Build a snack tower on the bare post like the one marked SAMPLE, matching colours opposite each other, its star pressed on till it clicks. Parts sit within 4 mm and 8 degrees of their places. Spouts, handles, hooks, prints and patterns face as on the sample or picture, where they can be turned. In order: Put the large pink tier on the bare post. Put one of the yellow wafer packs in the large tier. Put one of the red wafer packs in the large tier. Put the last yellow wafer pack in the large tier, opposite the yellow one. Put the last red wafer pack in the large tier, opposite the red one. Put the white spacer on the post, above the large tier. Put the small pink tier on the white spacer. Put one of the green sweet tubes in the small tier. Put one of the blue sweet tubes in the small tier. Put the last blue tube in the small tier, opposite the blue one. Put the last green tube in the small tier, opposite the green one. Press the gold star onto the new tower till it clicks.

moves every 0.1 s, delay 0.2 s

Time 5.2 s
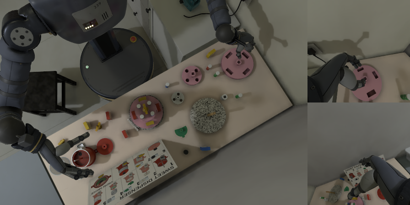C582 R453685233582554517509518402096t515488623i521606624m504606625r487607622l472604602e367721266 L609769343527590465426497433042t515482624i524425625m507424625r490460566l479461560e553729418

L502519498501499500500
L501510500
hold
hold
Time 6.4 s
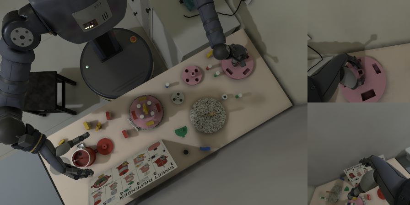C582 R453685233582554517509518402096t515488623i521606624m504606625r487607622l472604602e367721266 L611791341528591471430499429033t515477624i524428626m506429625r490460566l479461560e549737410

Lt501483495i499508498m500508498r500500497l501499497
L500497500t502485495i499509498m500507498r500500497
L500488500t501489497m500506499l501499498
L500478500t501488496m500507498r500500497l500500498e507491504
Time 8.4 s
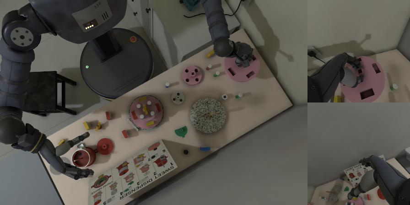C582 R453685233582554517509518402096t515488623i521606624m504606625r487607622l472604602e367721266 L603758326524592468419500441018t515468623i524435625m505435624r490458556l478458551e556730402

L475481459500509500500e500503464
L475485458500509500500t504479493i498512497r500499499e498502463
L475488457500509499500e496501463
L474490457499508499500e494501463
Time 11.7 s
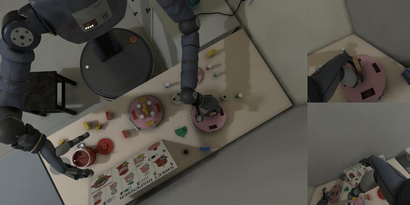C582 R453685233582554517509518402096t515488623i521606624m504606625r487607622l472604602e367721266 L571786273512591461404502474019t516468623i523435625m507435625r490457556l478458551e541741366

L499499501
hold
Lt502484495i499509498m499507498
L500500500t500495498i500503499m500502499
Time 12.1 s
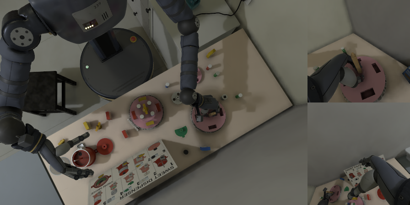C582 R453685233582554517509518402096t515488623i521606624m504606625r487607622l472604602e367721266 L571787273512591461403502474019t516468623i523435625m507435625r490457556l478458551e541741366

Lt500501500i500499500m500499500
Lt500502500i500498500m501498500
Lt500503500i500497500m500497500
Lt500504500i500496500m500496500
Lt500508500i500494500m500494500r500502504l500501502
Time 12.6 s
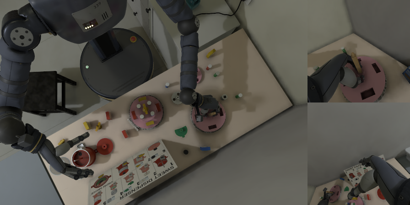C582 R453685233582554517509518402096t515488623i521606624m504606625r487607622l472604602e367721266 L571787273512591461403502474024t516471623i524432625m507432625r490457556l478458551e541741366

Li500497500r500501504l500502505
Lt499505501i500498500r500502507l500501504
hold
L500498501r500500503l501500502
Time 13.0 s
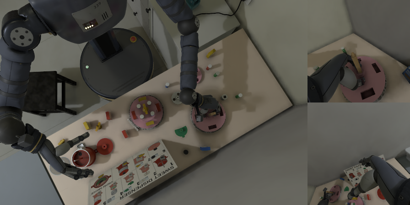C582 R453685233582554517509518402096t515488623i521606624m504606625r487607622l472604602e367721266 L571787273512591461403502474037t515479624i524427625m507427625r490459561l478460555e541741366

L499490505r500500502
L498482512r500500502l500500502
L499480522502503501500r500500502l500500502
L500484529505507501500
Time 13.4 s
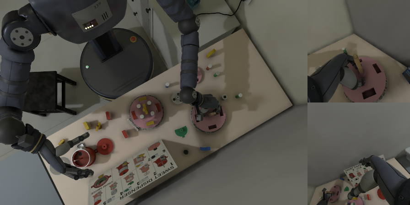C582 R453685233582554517509518402096t515488623i521606624m504606625r487607622l472604602e367721266 L571783275512591461404502474038t515480624i524427625m507427625r490460565l478460557e542741368

L502489530508510501500r500500501
L502492528511513502500t500497500i500503500m499503500l501501501e519488525
L502494527512514502500t501494499i500502500m499502500e520486524
L502495527512514501500t500498500i500502500
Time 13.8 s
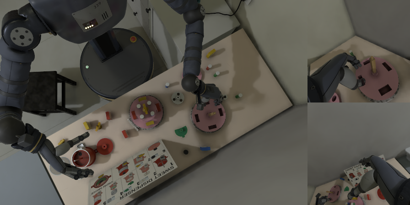C582 R453685233582554517509518402096t515488623i521606624m504606625r487607622l472604602e367721266 L571777288505595470401502488037t515479624i524427625m507427625r490460566l478460559e549738380

L502496528512515500500t500494499i500502500m500502500r500500499
L502495528512515500500t501487497i499506499m500506499r500500497l500500498
L501496527512514499500t500498500i500501500m500501500r500500499l500499500
L501497527512514498500t500506501m500499501r500500501l500500501
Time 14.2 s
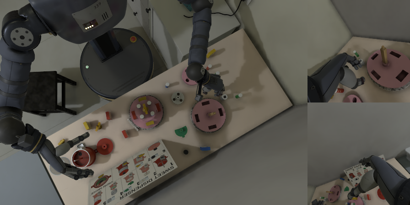C582 R453685233582554517509518402096t515488623i521606624m504606625r487607622l472604602e367721266 L571775301500599487401502511025t515471623i523431625m506431625r490460565l479461559e556732390

L501497527512514498500t499509502
L501497527512514498500
L501498528512515496500
L501499528511515496500
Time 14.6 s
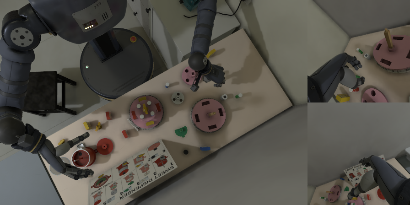C582 R453685233582554517509518402096t515488623i521606624m504606625r487607622l472604602e367721266 L572774313503600505405501532031t515476624i524431625m506430625r490460566l479461560e560726399

L501499527511514495500
L501499527511514495500
L500499528510514494500
L500500529510514493500e505478521
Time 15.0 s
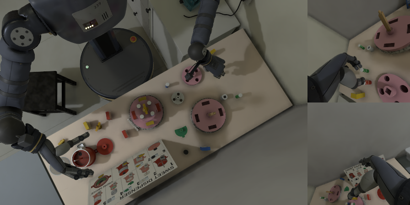C582 R453685233582554517509518402096t515488623i521606624m504606625r487607622l472604602e367721266 L572774326513597520415501552031t515477625i524431625m506430625r490460566l479461560e563719409

L500501529510515493500
L501502528509514493500
L500503527508513493500
L501504526507512493500
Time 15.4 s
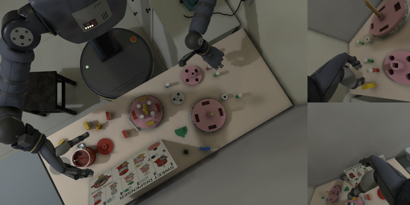C582 R453685233582554517509518402096t515488623i521606624m504606625r487607622l472604602e367721266 L573774339529591529428500569031t515477625i524431625m506430625r490460566l479461560e564709418

L502507523505509494500
L502509519503505497500
L501506511501502499500
hold
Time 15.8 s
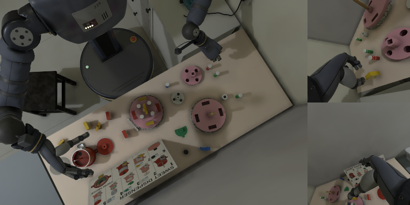C582 R453685233582554517509518402096t515488623i521606624m504606625r487607622l472604602e367721266 L574776349540586532438500579031t515477625i524431625m506430625r490460566l479461560e564703424

hold
hold
L502509501t500496499m500502499
L504518502501500500500t501492499i500502500m500504499r500500498l500500498
L504522503t500497500i500500501m500501500r500500499l501500500
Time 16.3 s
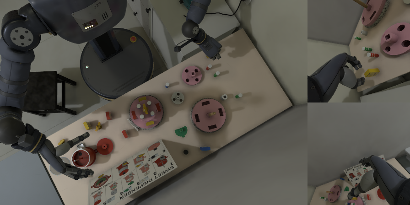C582 R453685233582554517509518402096t515488623i521606624m504606625r487607622l472604602e367721266 L574777350541586531439500579031t515477625i524431625m506430625r490460566l479461560e564703425

L503520503t500495499i500502500m500502500r500500499l500500499
L502516502t500496501i500506500m500506501r500500501l500500501
L502511501i500508500
L501506501t500498499i500503499m500501499l501500500
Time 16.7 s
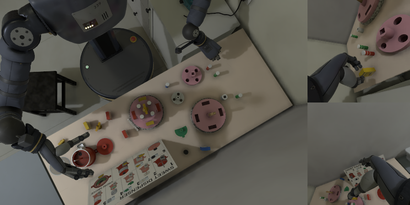C582 R453685233582554517509518402096t515488623i521606624m504606625r487607622l472604602e367721266 L576786351540586532439499579023t515470624i524432625m506433625r490460565l479461559e563707424

Lt500498500i500503500m500503500l501500500
Lt500496500i500505500m500505500
Lt500497500i500504500m500504500
Lt500499499i500501499m500501499
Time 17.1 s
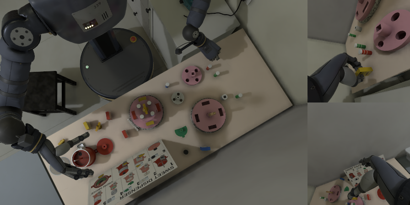C582 R453685233582554517509518402096t515488623i521606624m504606625r487607622l472604602e367721266 L576788351540586532439499579014t515467624i524438625m506438625r490460566l479461559e563707424

Lt500494498i499501499m500502499r500500499l500500499
Lt501489497i499503499m500504498r500500497l500500497
L500498500t501488497i499505499
L500489500m500505498r500500497l501500497
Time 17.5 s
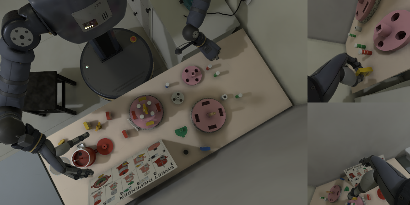C582 R453685233582554517509518402096t515488623i521606624m504606625r487607622l472604602e367721266 L576788351540586532439499579013t515467624i523439625m506439625r490460565l479461559e563707424

L500479500i499507498m500506498r500500497l501499497
L500476500
L500480500r500500497l500500498
L500489500l500500498
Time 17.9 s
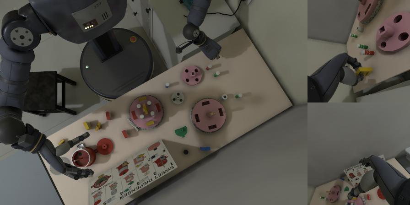C582 R453685233582554517509518402096t515488623i521606624m504606625r487607622l472604602e367721266 L576782352541586532439500579011t516465624i523439626m506440625r490460561l479460555e564703425

L500496500r500499497l500500498
hold
hold
L493489494r499499499l500499499
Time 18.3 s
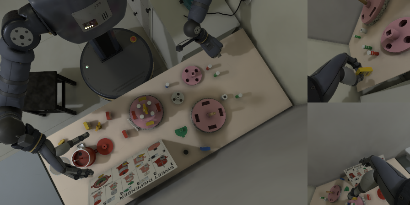C582 R453685233582554517509518402096t515488623i521606624m504606625r487607622l472604602e367721266 L576778351541586532439499579011t516466624i523440625m507440625r490459558l479460553e564701426

L484478487
L475477476
L469481468500501500500r500499499l500499499e500531471
L470486464500504500500
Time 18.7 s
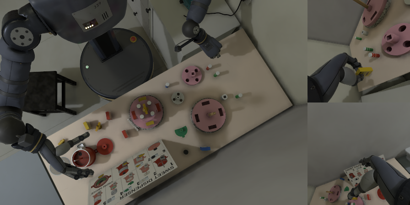C582 R453685233582554517509518402096t515488623i521606624m504606625r487607622l472604602e367721266 L572772348541586532439500579011t516466624i523440625m507440625r490459557l478459552e564705422

L475491466500508500500
L481495473500513500500
L486497480500517500500
L489498483500519500500
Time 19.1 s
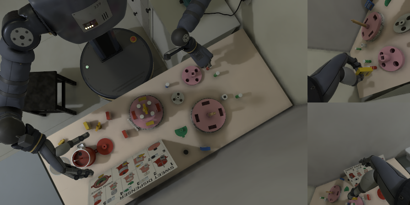C582 R453685233582554517509518402096t515488623i521606624m504606625r487607622l472604602e367721266 L560767333543586528446500584011t516466624i523440625m507440625r490458556l478458551e564716411

L490498483500519500500
L491498481499518500500
L492499481499518500500
L493500482500519500500
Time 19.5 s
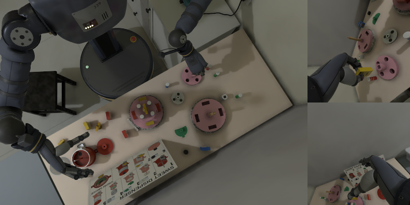C582 R453685233582554517509518402096t515488623i521606624m504606625r487607622l472604602e367721266 L556766325549585517468499595011t516466624i523440625m507440625r490458556l478458551e564715410

L494499482500519500500
L495499481500518500500
L495500481500518500500
L495500480499519500500
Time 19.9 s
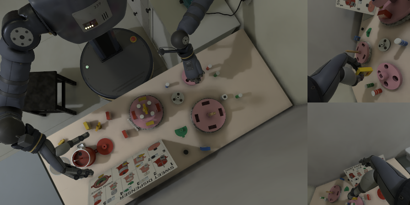C582 R453685233582554517509518402096t515488623i521606624m504606625r487607622l472604602e367721266 L553766315552585501499499600011t516466624i523440625m507440625r490458556l478458551e565713409

L497501480499519501500
L498501480500518501500e506491495
L499501481500518500500
L499501480499519500500
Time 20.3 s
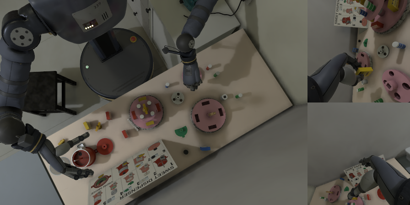C582 R453685233582554517509518402096t515488623i521606624m504606625r487607622l472604602e367721266 L551766306550585487526500596011t516466624i523440625m507440625r490458556l478458551e567711407

L500502480500519500500
L501502480500518500500
L501503481500518500500
L503503481500519500500
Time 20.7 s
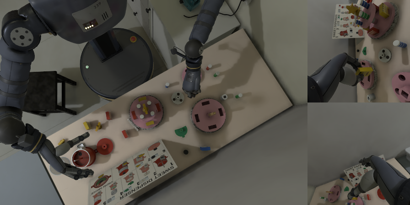C582 R453685233582554517509518402096t515488623i521606624m504606625r487607622l472604602e367721266 L550767297545585473552499585011t516466624i523440625m507440625r490458556l478458551e569708402

L504503480500519501500
L504504480500519501500
L505504481500519500500
L506504481499518500500i500505498r500499500
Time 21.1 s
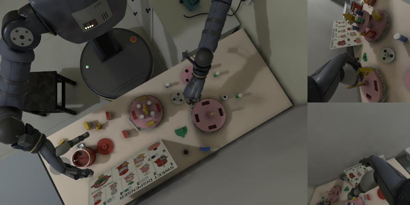C582 R453685233582554517509518402096t515488623i521606624m504606625r487607622l472604602e367721266 L551768289537585463571500570011t516466624i523440625m507440625r490458556l478458551e571705396

L506505481500519500500
L506506481500519500500
L506507481499519500500
L506508483499516500500
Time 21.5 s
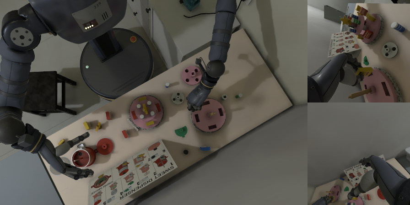C582 R453685233582554517509518402096t515488623i521606624m504606625r487607622l472604602e367721266 L554771279524585454589500545011t516466624i524440625m507440626r490457556l478458551e570707384

L506509485500513500500
L506512488500508500500
L505514490
L502509495
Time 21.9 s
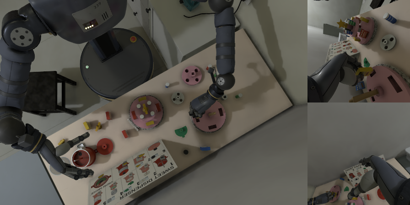C582 R453685233582554517509518402096t515488623i521606624m504606625r487607622l472604602e367721266 L556774271512585449597501524011t516466624i524440625m507440626r490457556l478458551e566712373

hold
L501499500
hold
L500500500
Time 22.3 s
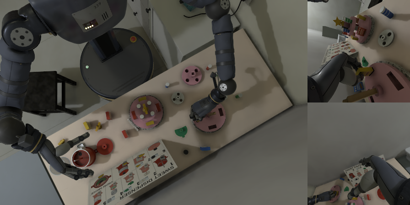C582 R453685233582554517509518402096t515488623i521606624m504606625r487607622l472604602e367721266 L557778269512585449597501523011t516466624i524440625m507440626r490457556l478458551e565714371

L500501499499499499500
L500503499
L500503500
L500502500
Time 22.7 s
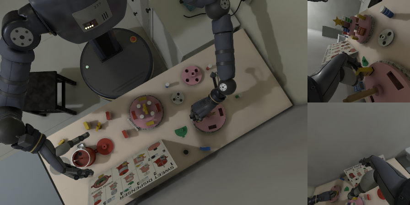C582 R453685233582554517509518402096t515488623i521606624m504606625r487607622l472604602e367721266 L557778269513585448597500524011t516466624i524440625m507440626r490457556l478458551e565714371

L500503500
L500505500
L500506500
L500507500
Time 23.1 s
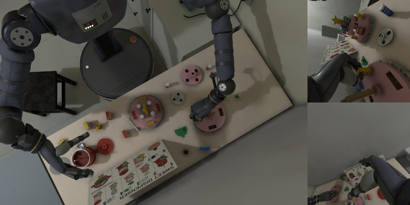C582 R453685233582554517509518402096t515488623i521606624m504606625r487607622l472604602e367721266 L557780269513585448597500524011t516466624i524440625m507440626r490457556l478458551e564715371

L500507500500499500500
L500506500499498500500
hold
hold
